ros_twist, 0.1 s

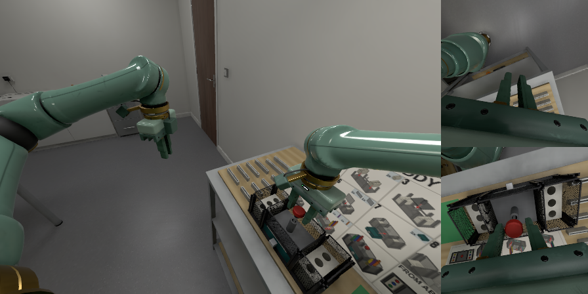R 453 -67 158, 0 -1 -100, 67 75 0, 39. L 432 333 253, 0 0 -100, 98 18 0, 13. Base. Camera 160 35 521, 76 33 -56, 39 -92 0

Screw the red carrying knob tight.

right_twist: {linear: {x: 0.001, y: -0.004, z: 0.011}, angular: {x: -0.01, y: 0.02, z: 0.23}}
right_gripper: {position: 0.039}
left_twist: {linear: {x: 0.000, y: 0.000, z: 0.000}, angular: {x: 0.00, y: 0.00, z: 0.00}}
left_gripper: {position: 0.013}
cmd_vel: {linear: {x: 0.000, y: 0.000}, angular: {z: 0.00}}
